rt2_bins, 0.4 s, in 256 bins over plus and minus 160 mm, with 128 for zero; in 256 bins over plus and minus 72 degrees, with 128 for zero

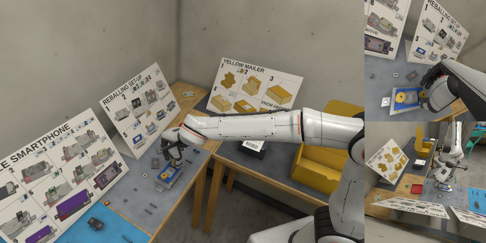R 485 401 64, -1 -1 -100, 99 17 -2, 35, tips 13 34 177, 34 90 178, 9 90 178, -14 57 93, -30 55 84. Camera -94 545 752, 74 -23 -63, -28 -96 2

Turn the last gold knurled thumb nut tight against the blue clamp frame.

0 109 139 128 128 128 128 206 129 128 128 128 128 128 128 128 128 128 128 128 128 128 128
